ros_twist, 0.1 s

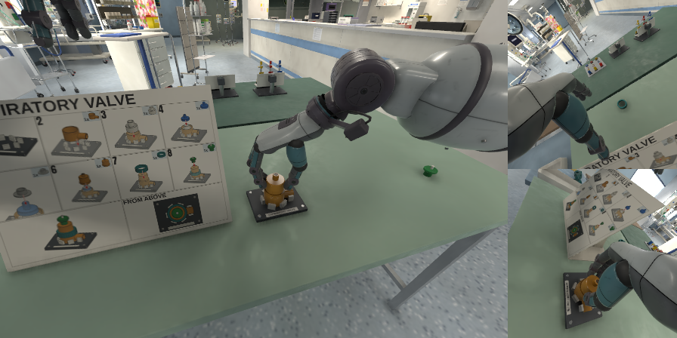R 586 -163 74, 0 0 -100, 53 85 0, 36, tips 21 29 153, 34 84 154, 9 85 154. L 769 190 356, 0 1 -100, -100 0 0, 119, tips 21 14 152, 30 -130 154, 6 -130 154. Base. Camera 264 -23 381, 76 -21 -62, -27 -96 0

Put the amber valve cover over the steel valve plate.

right_twist: {linear: {x: 0.000, y: 0.000, z: 0.000}, angular: {x: 0.00, y: 0.00, z: 0.00}}
right_gripper: {position: 0.038}
right_thumb: {thumb_x: 0.000, thumb_y: 0.000, thumb_z: 0.000}
right_index: {index_x: 0.000, index_y: 0.000, index_z: 0.000}
right_middle: {middle_x: 0.000, middle_y: 0.000, middle_z: 0.000}
left_twist: {linear: {x: 0.000, y: 0.000, z: 0.000}, angular: {x: 0.00, y: 0.00, z: 0.00}}
left_gripper: {position: 0.119}
left_thumb: {thumb_x: 0.000, thumb_y: 0.000, thumb_z: 0.000}
left_index: {index_x: 0.000, index_y: 0.000, index_z: 0.000}
left_middle: {middle_x: 0.000, middle_y: 0.000, middle_z: 0.000}
cmd_vel: {linear: {x: 0.000, y: 0.000}, angular: {z: 0.00}}
